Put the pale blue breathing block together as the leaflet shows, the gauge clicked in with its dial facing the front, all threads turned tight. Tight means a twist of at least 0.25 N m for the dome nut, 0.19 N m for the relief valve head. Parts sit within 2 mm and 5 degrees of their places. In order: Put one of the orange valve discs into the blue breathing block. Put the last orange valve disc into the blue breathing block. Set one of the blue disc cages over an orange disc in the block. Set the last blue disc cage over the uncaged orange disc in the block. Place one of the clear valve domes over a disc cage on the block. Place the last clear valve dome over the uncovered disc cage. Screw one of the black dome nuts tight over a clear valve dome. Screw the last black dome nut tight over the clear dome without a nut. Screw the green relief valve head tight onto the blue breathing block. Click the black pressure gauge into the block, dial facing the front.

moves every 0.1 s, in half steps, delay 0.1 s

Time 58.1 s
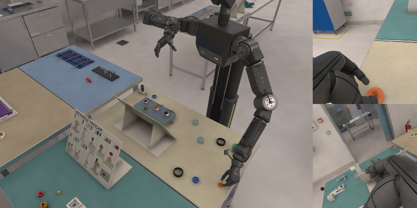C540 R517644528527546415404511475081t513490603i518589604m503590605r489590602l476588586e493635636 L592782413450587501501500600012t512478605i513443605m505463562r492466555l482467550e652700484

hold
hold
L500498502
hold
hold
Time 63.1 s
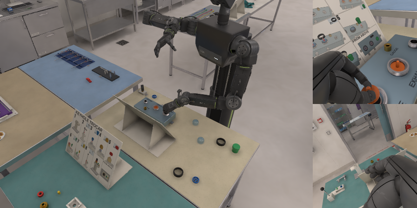C540 R517644528527545415404511475081t513490603i518589604m503590605r489590602l476588586e493635636 L518765546484587546594499533000t513470604i514453605m505463560r492466553l482467548e619717510

hold
hold
hold
hold
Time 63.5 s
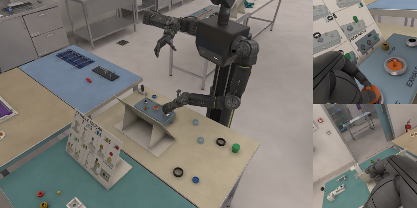C540 R517644528527545415404511475081t513490603i518589604m503590605r489590602l476588586e493635636 L518767547484587547594499533000t513470604i514453605m505463560r492466553l482467548e618717511

hold
hold
L504498498
hold
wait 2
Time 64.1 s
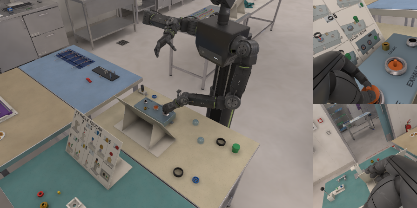C540 R517644528527545415404511475081t513490603i518589604m503590605r489590602l476588586e493635636 L518767547484587546594499533000t513470604i514453605m505463560r492466553l482467548e618717510

L504508498
L506518497t501497500m500500499r499499499
L506524497
L504522500
L502514500
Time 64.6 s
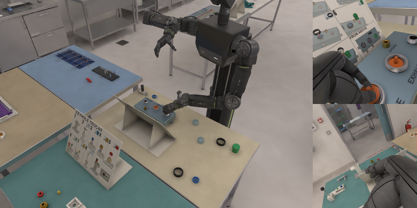C540 R517644528527545415404511475081t513490603i518589604m503590605r489590602l476588586e493635636 L518769546484587547594499533000t513470605i514453605m505463559r491466552l482467548e618717511

hold
hold
hold
Li500502500
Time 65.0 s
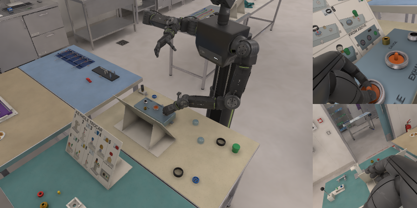C540 R517644528527545415404511475081t513490603i518589604m503590605r489590602l476588586e493635636 L518771546484587547594499533000t513470605i514453605m505463559r491466552l482467548e618717511

Lt500499500i500501500
Lt500501500i500500499
Lt500502500i500499499
Lt500502500i500498500
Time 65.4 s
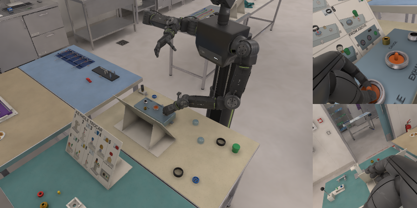C540 R517644528527545415404511475081t513490603i518589604m503590605r489590602l476588586e493635636 L518771546484587546594499533000t513470605i514452605m505463559r491466552l482467548e618717511

Lt500503500i500497500
Lt500504500i500496501m500500501r500500501
Li499497500m500500502r500500502l500500501
Li499498500
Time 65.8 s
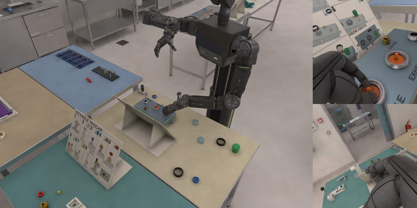C540 R517644528527545415404511475081t513490603i518589604m503590605r489590602l476588586e493635636 L518771546484587546594499533005t513474605i514449605m505463559r491466552l482467548e618717511

Lr500500502l500500501
Li500499500m500500501l501500501
Ll501500501
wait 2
L502474500t500505499i500494500
L504448498t500511499i500489500
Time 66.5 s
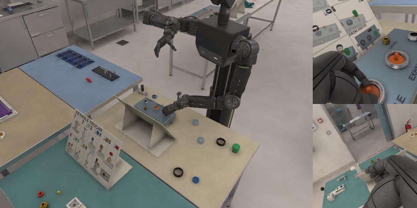C540 R517644528527545415404511475081t513490603i518589604m503590605r489590602l476588586e493635636 L518771546484587546594499533008t513475605i513447605m506463562r491466555l482467550e618717511

L510424481t500515500i500484500
L518418460500498500500t500514500i500486500
L528438433500486500500
L538468410502474500500
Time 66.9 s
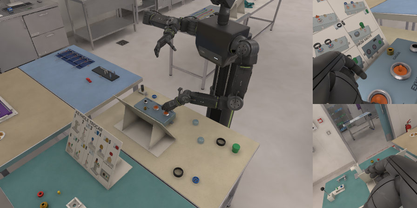C540 R517644528527545415404511475081t513490603i518589604m503590605r489590602l476588586e493635636 L520758542484587546594500534032t513491604i513430605m506463562r491466555l482467550e621716507

L545494394502464502500e564492474
L550506383500462502500
L551514379500462500500
L551516377500464500500
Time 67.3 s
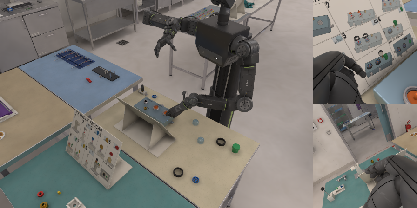C540 R517644528527545415404511475081t513490603i518589604m503590605r489590602l476588586e493635636 L527757522474587542585500553036t513494604i513428605m506463562r491466555l482467550e631715502

L549518377500464500500
L549518377498464500500
L549520379498464500500
L551520379498464500500
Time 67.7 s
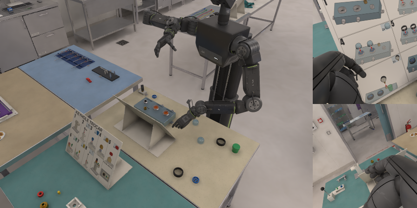C540 R517644528527545415404511475081t513490603i518589604m503590605r489590602l476588586e493635636 L535760500465587536571499571036t513494604i513428605m506463562r491466555l482467550e641712499

L551520379498466500500e529486485
L549518379498466500500e523486484
L549518379500464500500
L549518379500464500500
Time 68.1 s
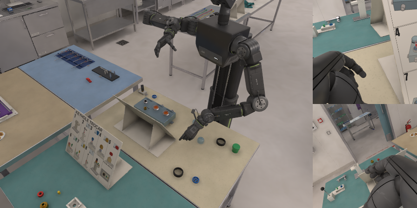C540 R517644528527545415404511475081t513490603i518589604m503590605r489590602l476588586e493635636 L544763478458587527554500584036t513494604i513428605m506463562r491466555l482467550e648710496

L549518381500464500500
L549518381498464500500
L549518381498464498500
L549518381498464498500e485496485
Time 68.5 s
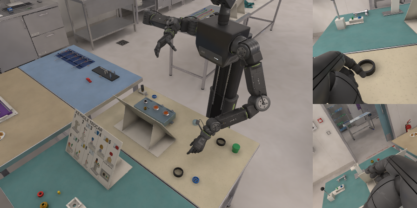C540 R517644528527545415404511475081t513490603i518589604m503590605r489590602l476588586e493635636 L552767455453586518535500594036t513494604i513428605m506463562r491466555l482467550e649708495

L547520381498462500500
L544522384498460500500
L538524392500464500500
L532528407500470498500
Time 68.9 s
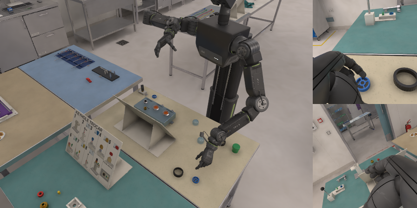C540 R517644528527545415404511475081t513490603i518589604m503590605r489590602l476588586e493635636 L560771433450586506512500599036t513494604i513428605m506463562r491466555l482467550e646708493

L520530432
L506532457498490498500
L500522480
hold
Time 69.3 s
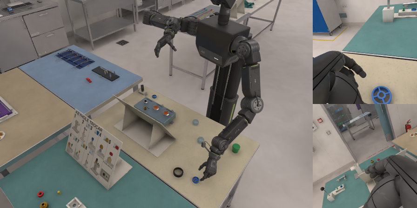C540 R517644528527545415404511475081t513490603i518589604m503590605r489590602l476588586e493635636 L563776421450587501502499600036t513494604i513428605m506463562r491466555l482467550e638708490

hold
L500498502500500500500
hold
hold
L494512503
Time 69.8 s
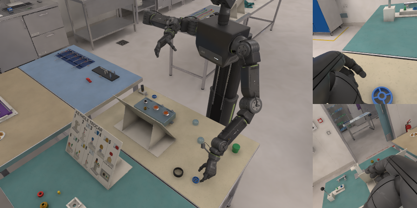C540 R517644528527545415404511475081t513490603i518589604m503590605r489590602l476588586e493635636 L563777420450587501501500600036t513494604i513428605m506463562r491466555l482467550e636708490

L488526503
L482536502
L480536500
L482532502
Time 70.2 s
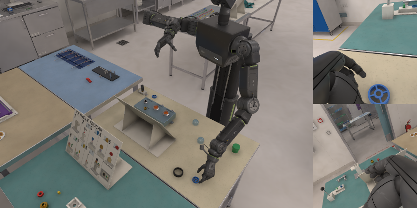C540 R517644528527545415404511475081t513490603i518589604m503590605r489590602l476588586e493635636 L561781420450587501501500600036t513494604i513428605m506463562r491466555l482467550e631709490

L486526503
L492514503
hold
L500500502
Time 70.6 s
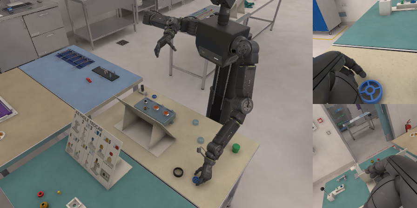C540 R517644528527545415404511475081t513490603i518589604m503590605r489590602l476588586e493635636 L558786420450587501501500600036t513494604i513428605m506463562r491466555l482467550e623708490

hold
hold
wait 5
Lt500494500i500506500
hold
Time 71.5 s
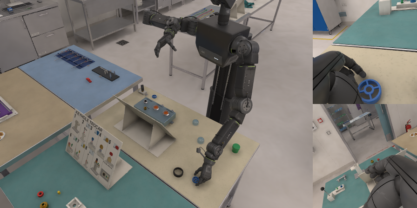C540 R517644528527545415404511475081t513490603i518589604m503590605r489590602l476588586e493635636 L557786420450587501501500600035t513493604i513428605m506463562r491466555l482467550e623708490

L500496502t500494500i500505500
Lt499496500i499505500
Lt499496500i499505500
L502498502i500505500
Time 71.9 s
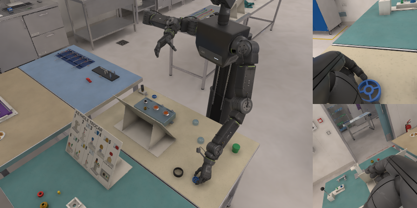C540 R517644528527545415404511475081t513490603i518589604m503590605r489590602l476588586e493635636 L557786420450587501501500600025t513487604i513435605m506463562r491466555l482467550e623708490

Lt500496500i500505500
Lt501498500i501503500
Lt501496499i501504499m500500498r500500498l500500499
Lt501494499i501505499m500500497l500500498
Lt500494499r500500498
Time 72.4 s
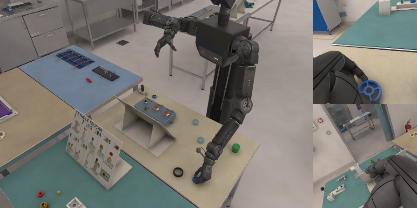C540 R517644528527545415404511475081t513490603i518589604m503590605r489590602l476588586e493635636 L557786420450587501501500600023t513486604i513438605m506463561r491466555l482467549e623708490

Lt500495500m500500498r500500498l500500498
hold
hold
L500474502
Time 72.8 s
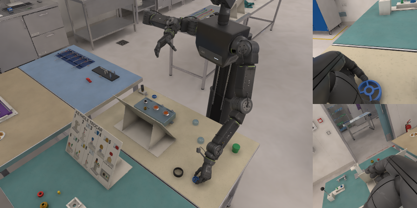C540 R517644528527545415404511475081t513490603i518589604m503590605r489590602l476588586e493635636 L557786420450587501501500600022t513485605i513438605m506463558r491466552l482467547e623708490

L500446504
L499414512e568500498
L494398527500502502500e572496499
L485410556500510502500e567496504
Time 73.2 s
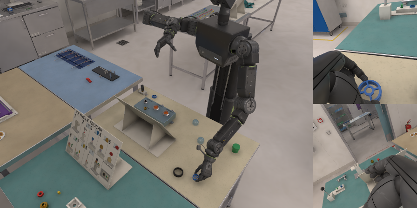C540 R517644528527545415404511475081t513490603i518589604m503590605r489590602l476588586e493635636 L557778421451587501501500600022t513485605i513438605m506463558r491466552l482467547e630709490

L473434583500520502500
L465460606500532500500
L460474616500540500500
L461484622502540500500
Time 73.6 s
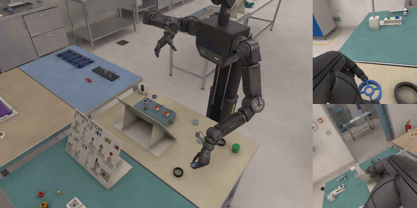C540 R517644528527545415404511475081t513490603i518589604m503590605r489590602l476588586e493635636 L553765433451587505511500599022t513485605i513438605m506463558r491466552l482467547e641709492

L459492626502540502500
L460496630502538502500e511504511
L458494630502538502500
L459494628502536502500
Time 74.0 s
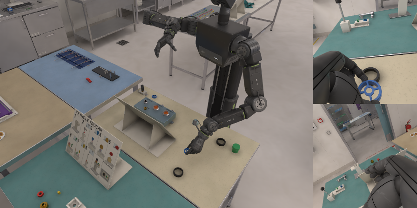C540 R517644528527545415404511475081t513490603i518589604m503590605r489590602l476588586e493635636 L546763456454587517534500594022t513485605i513438605m506463558r491466552l482467547e645710495

L459496628502538500500
L459496628502538500500
L459496628500538500500
L457494628500536502500e473510511
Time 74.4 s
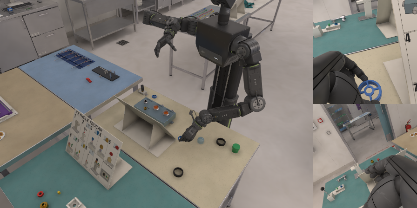C540 R517644528527545415404511475081t513490603i518589604m503590605r489590602l476588586e493635636 L539762479459587527554500584022t513485605i513438605m506463558r491466552l482467547e644711498

L457494628502536502500
L459494626502536502500
L459494626502536500500
L459494626500536500500
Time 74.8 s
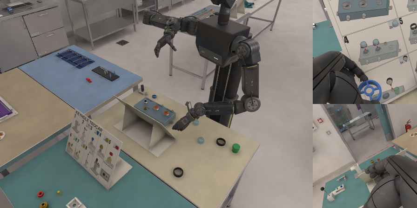C540 R517644528527545415404511475081t513490603i518589604m503590605r489590602l476588586e493635636 L532762502465587536572500570022t513485605i513438605m506463558r491466552l482467547e639713500

L457496626500538500500
L459498626500540502500
L459500622502542500500
L464504614502538500500e435502510
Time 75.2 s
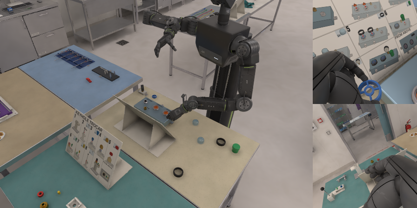C540 R517644528527545415404511475081t513490603i518589604m503590605r489590602l476588586e493635636 L525761525475587542586500552022t513485605i513438605m506463558r491466552l482467547e630716504

L469510599502530500500e439502516
L477518574500518500500e456504522
L486524547
L494518525
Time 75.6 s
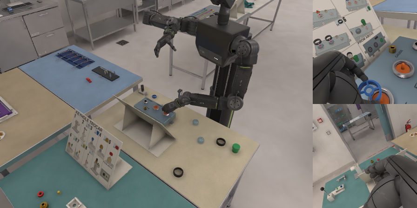C540 R517644528527545415404511475081t513490603i518589604m503590605r489590602l476588586e493635636 L519763544484587547594499534022t513485605i513438605m506463558r491466552l482467547e620717508

hold
L502502502502500502500
hold
hold
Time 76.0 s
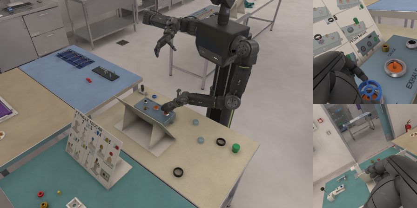C540 R517644528527545415404511475081t513490603i518589604m503590605r489590602l476588586e493635636 L518765547484587547594500533022t513485605i513438605m506463558r491466552l482467547e618717510

Lt502495499i500504500m500500499r500499499l501499499
hold
hold
hold
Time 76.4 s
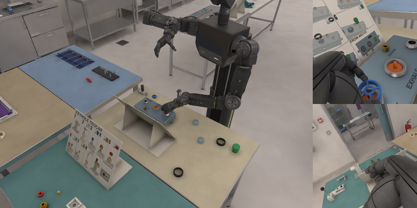C540 R517644528527545415404511475081t513490603i518589604m503590605r489590602l476588586e493635636 L518766547484586547594500533022t514485604i513437606m506463558r492465551l482466546e618717510

Lt499496500i500505499
L504500498
hold
hold
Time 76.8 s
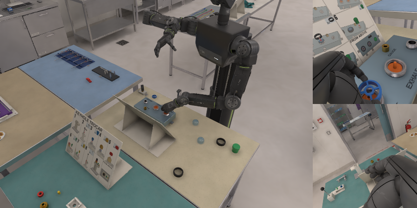C540 R517644528527545415404511475081t513490603i518589604m503590605r489590602l476588586e493635636 L518766547484586548594500533022t514485605i512438605m506463557r492465551l482466546e618717510

L502498500
hold
L502502500
L504510500
L504514498
L504516498
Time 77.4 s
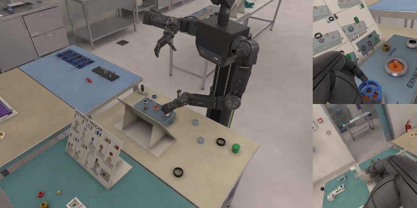C540 R517644528527545415404511475081t513490603i518589604m503590605r489590602l476588586e493635636 L518766546484586548594500533022t513485605i512438605m506463557r492465551l482466546e618717510

L502516500
L502516500
L502512500
hold
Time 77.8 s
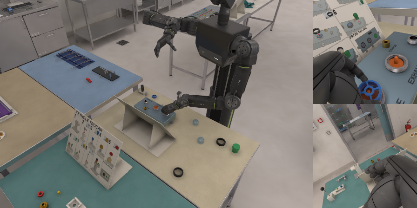C540 R517644528527545415404511475081t513490603i518589604m503590605r489590602l476588586e493635636 L518770546484586548594500533022t513485605i512438605m506463557r492465551l482466546e618717511

Lt499495499
hold
hold
Lt500497500i501502500
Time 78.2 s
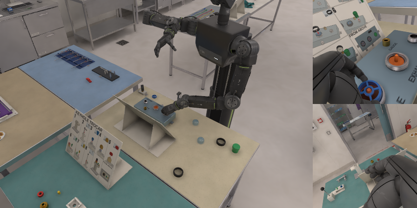C540 R517644528527545415404511475081t513490603i518589604m503590605r489590602l476588586e493635636 L518771546484586548594500533022t513485605i512438605m506463557r492465551l482466546e618717511

Lt501500500i500501500
Lt501501500i500499500
Lt501502500i500498500
Lt500502500i500497500
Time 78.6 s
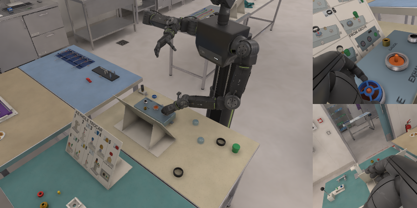C540 R517644528527545415404511475081t513490603i518589604m503590605r489590602l476588586e493635636 L518771546484586548594500533023t513486605i512437605m506463557r492465551l482466546e618717511

Lt500503500i500497500
Lt500504500i500495500m500500502r500500502l500500501
Lm500500503r500501503l500500502
Lm500500504l500500502
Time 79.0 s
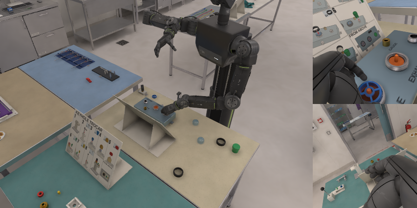C540 R517644528527545415404511475081t513490603i518589604m503590605r489590602l476588586e493635636 L518771546484586548594500533028t513489605i512433605m506463558r492465551l482466546e618717511

Lr500501502
Ll500500501
Lm500500501r500500501l500500501
Lt499500500r500500501
hold
Ll500501501
hold
Rm500499500
Ri498500500m500487500r500493501l500499501
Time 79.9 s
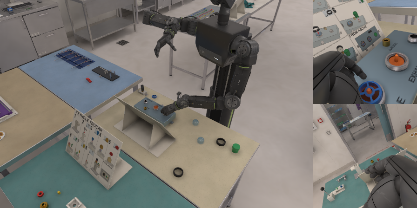C540 R517644528527545415404511475081t513490603i518589604m503590605r489590602l476588586e493635636 L518771546484586548594500533031t512491605i512431605m506463562r492466555l482467550e618717511

Ri497500500m500460488r500468497l501483506
Ri496500500m501454471r501447475l505456499
Ri497500500m502466461r502456458l506448476
Rm502486470r501479462l504466460
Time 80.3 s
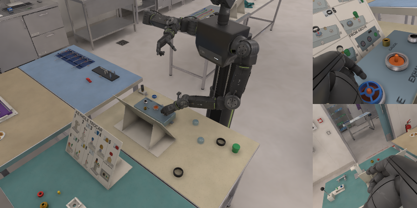C540 R517644528527545415404511475065t513490603i514589604m504545585r491544588l480554590e493635636 L518771546484586548594500533031t512491605i512431605m506463562r492466555l482467550e618717511

Rl501490469
Rl500501485
Rr500500498
R492498497498498502500t500505501i500495501r500500496l500500497 L504488500
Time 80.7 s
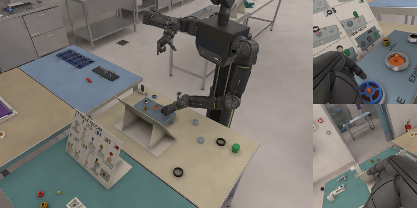C540 R517644528527545415404511475061t513489603i513589604m506537563r491534559l482533552e493635636 L518771546484586548594500533031t512491605i512431605m506463562r492466555l482467550e618717511

R473496492498496502500t500511501i500490501 L508470495
R455514486494490505500t500512501i500487501 L526462478500496500500
R440550481489484509500t500506501i500495501 L554466453498492500500
R438586482485478511500t500512501i500488501m500500498r500500499 L578478431498484498500
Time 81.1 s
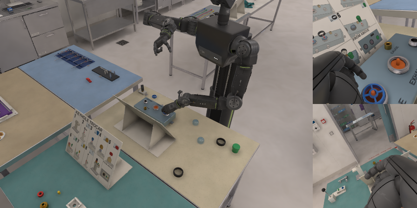C540 R511645526530544415405509471044t513501605i513577605m506537563r491534555l482533550e493637638 L520766544483587547594500534031t512491605i512431605m506463562r492466555l482467550e620717509

R441610489483476512500t500502500i500498500m500500499r501500500 L591486417498478498500
R450620501485478511500t500501499i500499499e518566539 L595490413500476500500e602480469
R455624512485480509500t500499499i500501499m500500501e519562534 L596494413500476500500e601472467
R462626522487482507500t500506500i500492500 L596494413498478500500
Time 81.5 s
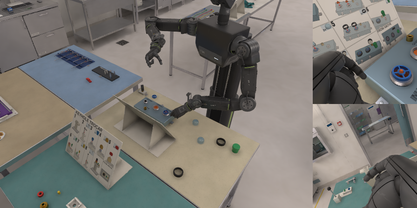C540 R500664525539538416410499457038t513505605i513573605m506537562r492534555l482533550e495649645 L536763529477587544589500546031t512491605i512431605m506463562r492466555l482467550e637715504

R465626529488484503500t501523498i501476497m500500498r499500498l501500498 L596494413498478498500
R470624541492490501500t500499500i500502500m499500500r499500500l501500500 L596494413498478498500
R474622551t500493500m500500501 L595494413498478498500
R477616558500502500500i499514501m500500501r500500501 L595494415498478498500
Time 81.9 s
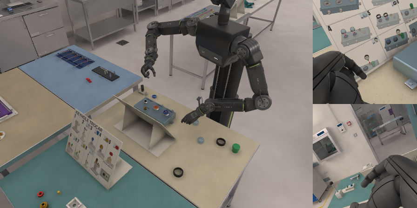C540 R494687530546533418414494450024t513514605i513564605m505537562r491534555l482533549e500661650 L552762513472588539581499558031t512491605i512431605m506463562r492466555l482467550e655709499

R482612566504508500500l500500501 L595494415498478500500
R487608574508514497500 L589494422500480500500
R491604579512518495500 L576496431500482500500e555448483
R494600585516522495500 L558498449498486498500
